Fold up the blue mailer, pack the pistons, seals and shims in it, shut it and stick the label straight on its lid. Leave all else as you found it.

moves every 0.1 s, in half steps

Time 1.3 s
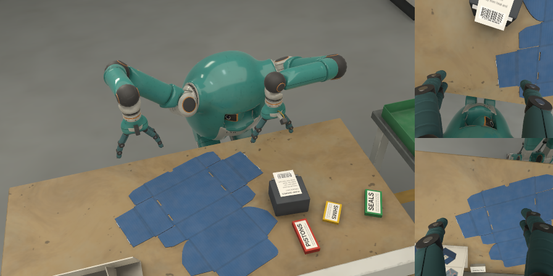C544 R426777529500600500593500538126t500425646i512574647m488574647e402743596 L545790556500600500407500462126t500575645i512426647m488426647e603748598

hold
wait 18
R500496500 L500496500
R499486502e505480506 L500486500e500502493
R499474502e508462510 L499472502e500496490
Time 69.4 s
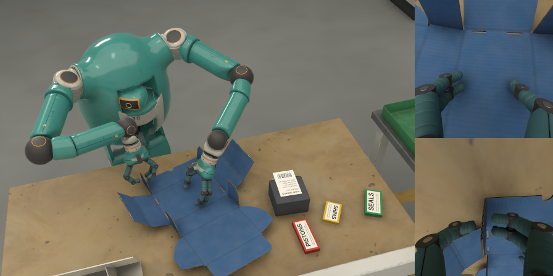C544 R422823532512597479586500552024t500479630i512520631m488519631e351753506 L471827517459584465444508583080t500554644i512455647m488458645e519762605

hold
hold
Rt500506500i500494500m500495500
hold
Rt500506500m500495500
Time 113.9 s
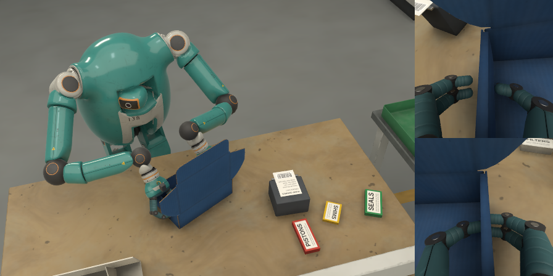C544 R449828493540576448422497437004t500491629i512512630m488512630e353790515 L499827533553575461424522439033t500525629i512475630m488476630e504805617

L497516493481498509500t500495500i500504500
L496510492478500514500t500497500i500504500m500505500
L494506491478500514500i500504500
L497506493485500507500t500498500
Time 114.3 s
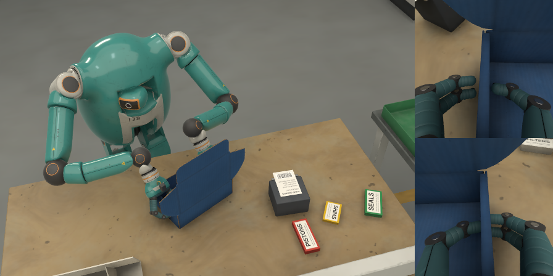C544 R449828493540576448422497437004t500491629i512512630m488512630e353790515 L497827531544576452422506437022t500520629i512480630m488481630e504807621

Lt500501500i500501500m500501500
Lt500498499i500502500m500503499
Lt500500499i500500501m500501500
Lt500497500i500503500m500503500
Lt500496501i500505501m500504501
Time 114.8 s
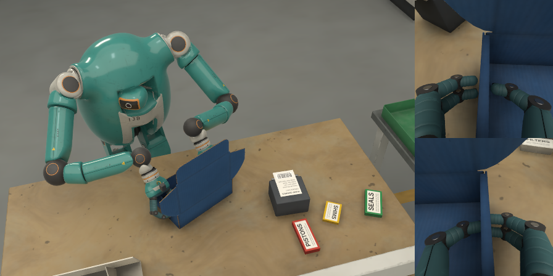C544 R449828493540576448422497437004t500491629i512512630m488512630e353790515 L497826531544575451422504437019t500519629i512483631m488484630e504808622

Lt500496501i500505500m500504500
Lt500496500i500505500m500505500
Lt500496500i500505500m500505500
Lt500496500i500505500m500505500
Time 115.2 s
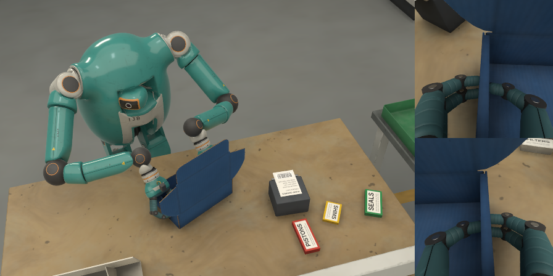C544 R449828493540576448422497437004t500491629i512512630m488512630e353790515 L497826531544575450422504437009t500514630i512488631m488489631e504808622

Lt500501500i500501500m500501500
Lt500500499i500501499m500501499
Lt500499498i500501498
Lt500497498i500503498m500503498
Li500503499m500503499
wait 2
Re494496498
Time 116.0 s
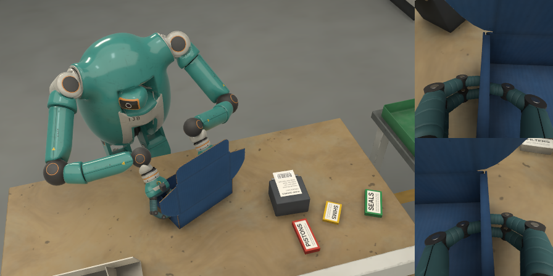C544 R449828493540576448422497437004t500491629i512512630m488512630e353790515 L497826531544575451423504437007t500514629i512490631m488490631e504808622

Re495474487
Re497458481
Re498454482
Re501454484
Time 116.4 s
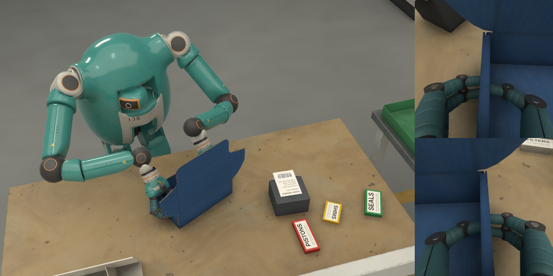C544 R449828493539575448422497437004t500491629i512512630m488512630e353780511 L497826531544575451423504437007t500514629i512490631m488490631e504808622

Re503454485
R497522498e502466490
Re500488497
hold
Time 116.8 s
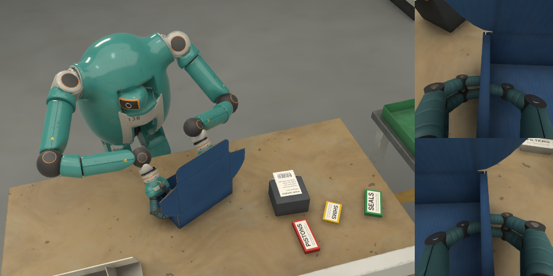C544 R450828493540575448422497437004t500491629i512512630m488512630e354771509 L497826531544575451423504437007t500514629i512490631m488490631e504808622

hold
R498514499 L500506497t500497499i500503498m500503498
R497508500e492520504 Lt500493497i500506497m500506497
R495506504497502498500e491526506 L500504497497502500500t500489494i500510494m500510494
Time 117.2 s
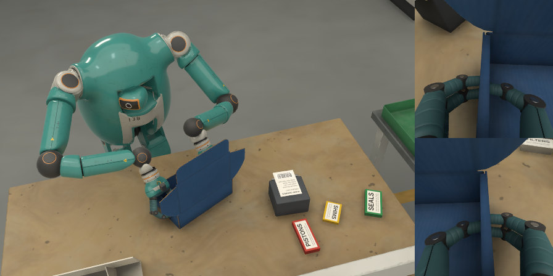C544 R449828493539576448422497437004t500490629i512512630m488511630e354772509 L497826531544575451423504437005t500512629i512490630m488491630e504808622

R493506507497504498500e493526507 L500504497497506500500
R488506514497508498500e494526508 L500504497498510499500t500489493i500511494m500511494
R483506520497510498500e495530511 L498504499498512499500
R480506525498514499500e495538514 L497504498498516499500
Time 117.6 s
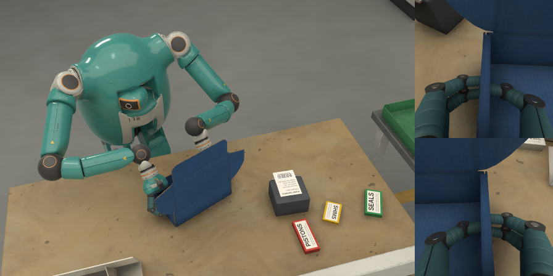C544 R446827496536575445418497443004t500490629i512512630m488511630e353777510 L497826530540575448418504442004t500512629i512491630m488491630e505807623

R478508528498516499500e497546518 L497504498498518499500
R478508531498516499500e501552520 L495506497497518500500
R477506533498516499500e502552521 L495504497497518500500
R479508530498516499500e503546519 L495504497498516499500
